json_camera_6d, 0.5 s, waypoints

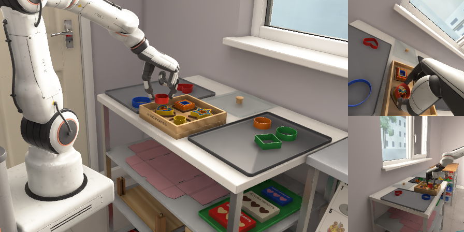R -45 -77 1333, -2 91 41, 96 -9 25, 28, tips 22 33 176, 22 100 178, 9 64 90, -14 60 80, -31 59 73. Base. Camera 1391, 3 -92 -39
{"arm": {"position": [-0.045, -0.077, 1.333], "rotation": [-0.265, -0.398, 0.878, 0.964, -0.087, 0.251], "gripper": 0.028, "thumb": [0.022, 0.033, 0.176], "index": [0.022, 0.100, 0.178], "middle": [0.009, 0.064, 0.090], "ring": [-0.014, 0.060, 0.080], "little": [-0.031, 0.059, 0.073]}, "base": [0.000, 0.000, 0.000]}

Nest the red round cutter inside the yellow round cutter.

{"arm": {"position": [0.016, -0.038, 1.252], "rotation": [-0.023, -0.389, 0.921, 1.000, 0.003, 0.026], "gripper": 0.013, "thumb": [0.022, 0.038, 0.175], "index": [0.022, 0.095, 0.177], "middle": [0.009, 0.063, 0.090], "ring": [-0.015, 0.059, 0.080], "little": [-0.030, 0.059, 0.073]}, "base": [0.000, 0.000, 0.000]}
